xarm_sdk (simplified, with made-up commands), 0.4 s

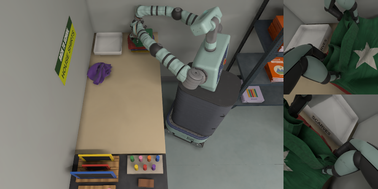R 712 -209 899, -24 -13 -96, 88 39 -27, 3, tips 11 29 106, 19 42 106, 3 45 107. L 654 -94 897, -24 -12 -96, -97 12 23, 5, tips 14 -27 105, 18 -45 106, 3 -44 105. Base. Camera 34 1000 2129, 24 -46 -86, -89 -45 -1
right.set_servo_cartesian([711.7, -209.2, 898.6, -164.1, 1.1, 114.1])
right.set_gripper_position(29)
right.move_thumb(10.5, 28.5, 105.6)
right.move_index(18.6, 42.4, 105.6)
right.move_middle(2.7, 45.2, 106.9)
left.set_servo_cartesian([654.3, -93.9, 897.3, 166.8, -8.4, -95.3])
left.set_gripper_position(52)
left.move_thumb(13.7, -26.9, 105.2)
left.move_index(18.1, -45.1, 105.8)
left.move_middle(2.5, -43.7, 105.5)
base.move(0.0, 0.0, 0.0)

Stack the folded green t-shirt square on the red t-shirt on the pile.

right.set_servo_cartesian([711.8, -209.2, 898.5, -164.1, 1.1, 114.1])
right.set_gripper_position(477)
right.move_thumb(12.9, 9.0, 104.2)
right.move_index(17.1, 69.9, 104.8)
right.move_middle(3.3, 68.4, 105.1)
left.set_servo_cartesian([654.1, -93.8, 897.2, 166.7, -8.4, -95.3])
left.set_gripper_position(476)
left.move_thumb(12.7, -8.4, 104.0)
left.move_index(17.3, -69.8, 104.8)
left.move_middle(3.8, -68.7, 105.3)
base.move(-0.1, 0.1, 0.0)
